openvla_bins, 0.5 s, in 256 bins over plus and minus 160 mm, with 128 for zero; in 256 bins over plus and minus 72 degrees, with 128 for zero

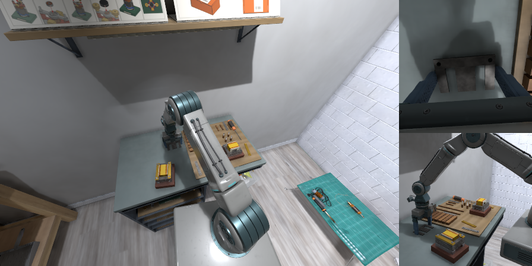R -180 78 931, -1 68 73, 95 -22 21, 96. Base. Camera 748, 0 -68 -73

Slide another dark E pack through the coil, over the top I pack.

166 107 104 128 128 128 218 128 128 128
